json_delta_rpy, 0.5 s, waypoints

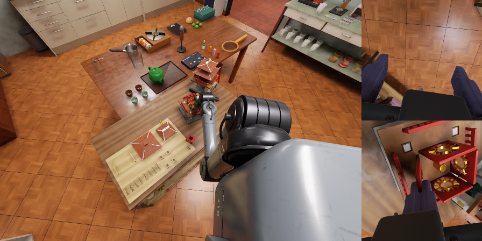R 159 -647 976, 17 -39 -90, 52 -74 42, 4. L 320 480 1028, 0 0 -100, 0 -100 0, 94. Base. Head -80 60. Camera 172 -65 1772, 9 -49 -87, -98 -18 0

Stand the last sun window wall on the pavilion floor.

{"right": {"position": {"x": 1.6, "y": -4.1, "z": -7.9}, "rotation": {"roll": 1.8, "pitch": 1.1, "yaw": 0.5}, "grip": 0.00}, "left": {"position": {"x": 0.1, "y": 0.0, "z": 0.0}}, "base": {"forward": 0.1, "left": 0.1, "turn_left": 0.0}, "head": {"pan": 0.1, "tilt": 0.0}}
